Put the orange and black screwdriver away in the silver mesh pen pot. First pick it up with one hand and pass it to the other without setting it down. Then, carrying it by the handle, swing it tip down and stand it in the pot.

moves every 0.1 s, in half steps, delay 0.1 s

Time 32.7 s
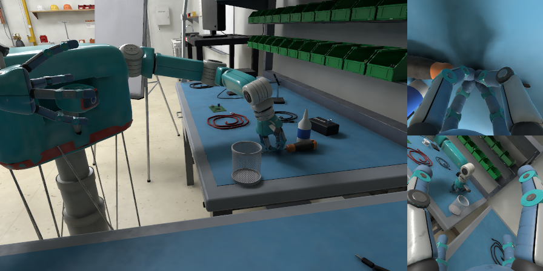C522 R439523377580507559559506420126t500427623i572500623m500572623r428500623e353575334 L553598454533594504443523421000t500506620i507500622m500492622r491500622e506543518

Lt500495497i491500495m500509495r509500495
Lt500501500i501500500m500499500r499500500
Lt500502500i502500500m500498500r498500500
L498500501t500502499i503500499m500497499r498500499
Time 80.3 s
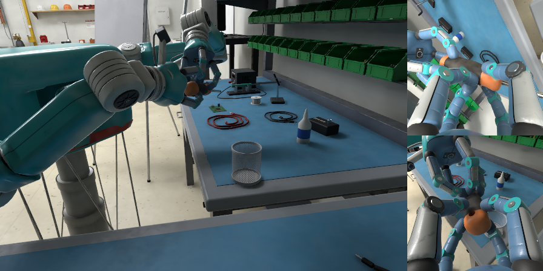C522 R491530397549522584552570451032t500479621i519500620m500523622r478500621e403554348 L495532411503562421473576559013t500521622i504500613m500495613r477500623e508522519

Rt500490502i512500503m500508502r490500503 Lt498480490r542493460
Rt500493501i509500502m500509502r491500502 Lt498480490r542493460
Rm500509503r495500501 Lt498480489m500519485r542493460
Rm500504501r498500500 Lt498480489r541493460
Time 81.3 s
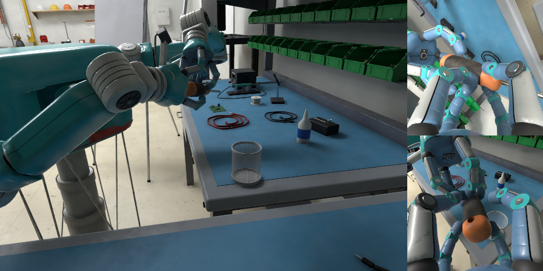C522 R491531398549522584553570451051t500469623i531500623m500532624r468500623e403554348 L494532410502561421473577558013t500521622i504500613m500495614r478500623e508522518

Lt498480489r541493460
Lt498480489r541493460
R496498499t500503499i496500499m500495499r504500499 Lt498480489r541493460
R495502495t500509497i487500496m500486496r513500496 Lt498480489r541493460
R495502495t500507500i493500500m500492500r507500500 Lt498480489r541493460
R498500499t500510501i490500501m500489501r510500501 Lt498480489r541493460
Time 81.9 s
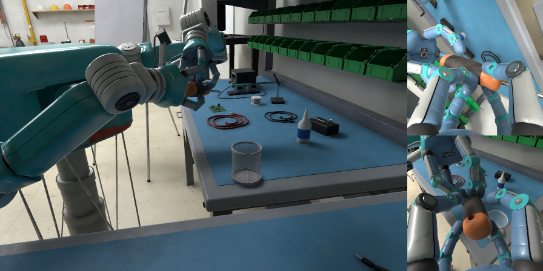C522 R491531397549522584553570451038t500474622i525500621m500525622r474500621e403555348 L494532410502561421473577558013t500521622i504500613m500495614r478500623e508522518

Rt500508502i492500502m500492502r508500502 Lt498480489r541493460
Rt500505499i496500498m500495498r505500498 Lt498480489r541493460
Rt500510493i481500489m500480488r520500489 Lt498480489r541493460
Rt500520484i466500474m500466473r534500474 Lt498480489r541493460
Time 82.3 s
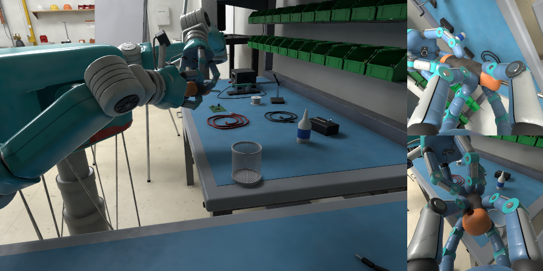C522 R491532397549522584553570451027t500481623i521500623m500521624r478500623e403555348 L494532410502561421473577558013t500521622i504500613m500495614r478500623e508522518

Rt500525481i461500468m500461467r539500468 Lt498480489r541493460
Rt500524483m500463469r538500469 Lt498479489r541493460
Rt500523484i463500470m500463470r537500470 Lt498479489r541493460
Lt498479489r541493460
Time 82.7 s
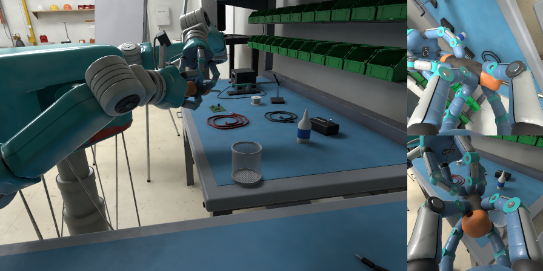C522 R491532397549522584552570451023t500483620i520500621m500519621r480500621e403555348 L494532410502561421473577558013t500522622i504500613m500495614r478500623e508522518

Lt498479488r541493460
Lt498479488r541493460
Lt498479488r541493460
Lt498479488r541493460
Lt498479489r541493460
Lt498479489r541493460
Lt498479488r541493460
Lt499489495i490500493m500510493r527497483
Lt500499500i499500500m500501500r501500500
Lt500501500i501500500m500499500r498500500
Lt500502500i502500500m500498500r497500500
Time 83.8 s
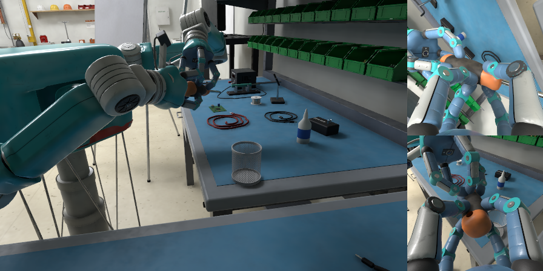C522 R491532397549522584552570451023t500483620i520500621m500519621r480500621e403555348 L494532410502561421473577558017t500523623i506500615m500492615r476500623e508522518

Lt500503499i503500499m500498499r497500499
Lt500508500i513500504m500489503r493500500
Lt500516500i523500507m500478507r485500500
Li524500507m500477507r483500500
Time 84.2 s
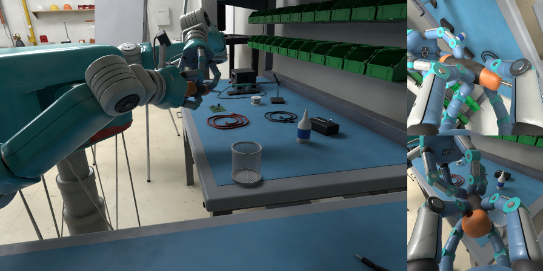C522 R491532397549522584552570451023t500483620i520500621m500519621r480500621e403555348 L494532410502561421473576558035t500532623i517500618m500483618r469500623e508522518

Lt500506500i519500505m500481505r491500500
Li512500502m500489502r498500500
Li507500501m500494501r502500500
Lm500496500
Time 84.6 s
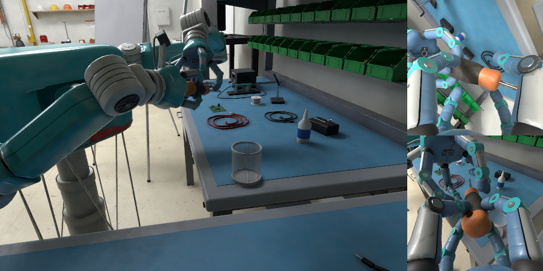C522 R491532397549522584553570451023t500483620i520500621m500519621r480500621e403555348 L494532410502561421473576558060t500538623i535500622m500465623r461500623e508522518

L497490511t500508500i511500500m500489500r493500500
L497476528t500509500r492500500
L501462551i508500500
L506452571m500496500
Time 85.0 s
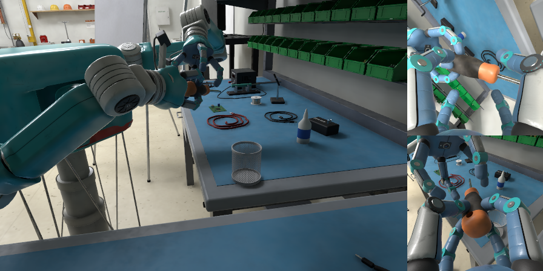C522 R491532397549522584553570451023t500483620i520500621m500519621r480500621e403555348 L494527416502561421473577558077t500546623i545500623m500455623r455500623e507520524

R502490506496502501500 L513452583504498499500
R508482514488504503500 L521456588508498500500
R511474520481508507500 L527466582510498499500
R514472523474512511500 L534476576510496497500
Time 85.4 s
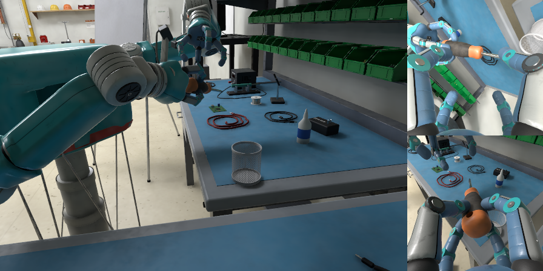C522 R493529399550531581549567444023t500483620i520500621m500519621r480500621e405549347 L499519434504565424473574562079t500547623i546500623m500454623r454500623e501514539

R514474523471512514500 L532486560510496497500
R511478520469512514500 L526494543
R510482516469514514500 L517498525504500499500
R510484516470514512500e523440519 L507498511
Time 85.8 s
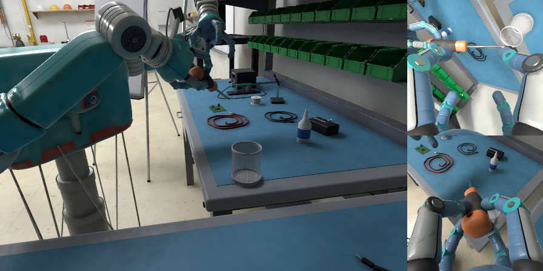C522 R496526403553554566536557426023t500483620i520500621m500519621r480500621e410534348 L505518444506569428473571565080t500547623i546500623m500454623r454500623e497512547

R510488516470512512500
R510490514469512514500t500522485
R508492514469514514500
R507496513468514512500
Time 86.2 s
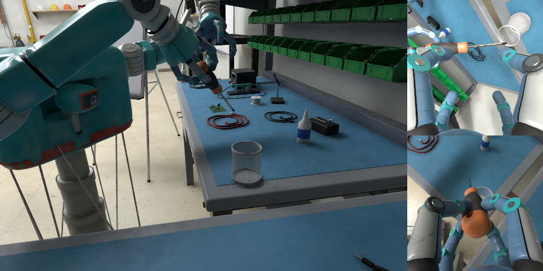C522 R499525406551573546522541411023t500483620i519500621m500519621r480500621e415520354 L505518444506569428473571565080t500547623i546500623m500454623r454500623e497512547

R507498513468514512500
R509500512469514514500
R509504512471512514500
R509508510474510511500
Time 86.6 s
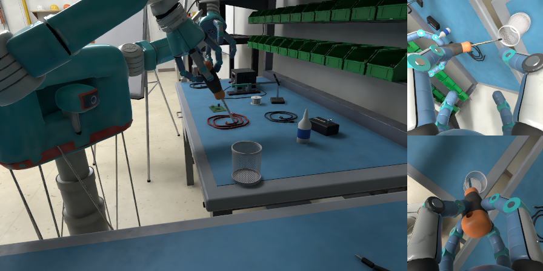C522 R501526408546586522510520403023t500483620i519500621m500519621r480500621e419509365 L505518444506569428473571565080t500547623i546500623m500454623r454500623e497512547

R508512508480508509500
R506516507487506505500
R503512505492504502500
R501504502
